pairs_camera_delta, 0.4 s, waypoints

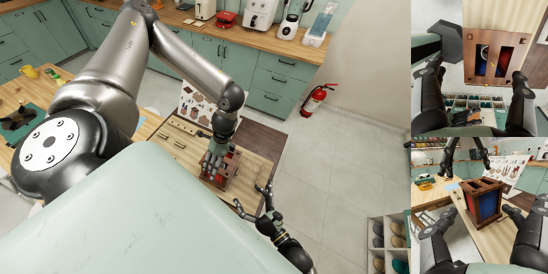R 164 226 622, -49 -64 60, 87 -41 28, 85, tips 0 -52 145, 23 100 131, 0 50 147, -23 100 131. L 54 83 666, -1 56 83, 51 -71 49, 126, tips 0 75 146, 23 -73 147, 0 -73 147, -23 -99 132. Base. Head 42 55. Camera 854, 0 -56 -83

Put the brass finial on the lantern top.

R: position x=+5 y=+6 z=-5 rotation rx=+0.0 ry=+0.0 rz=+0.0 grip=+1 thumb thumb_x=+0 thumb_y=-1 thumb_z=+0 index index_x=+0 index_y=+2 index_z=-2 middle middle_x=+0 middle_y=+0 middle_z=+0 ring ring_x=+0 ring_y=+2 ring_z=-2 | L: position x=+5 y=-4 z=-3 rotation rx=+0.2 ry=-1.2 rz=-1.6 grip=-3 thumb thumb_x=+0 thumb_y=-4 thumb_z=-1 index index_x=+0 index_y=+4 index_z=+0 middle middle_x=+0 middle_y=+5 middle_z=+0 ring ring_x=+0 ring_y=-3 ring_z=-3 | base forward=+0 left=+0 turn_left=+0.0 | head pan=-0.1 tilt=+0.0
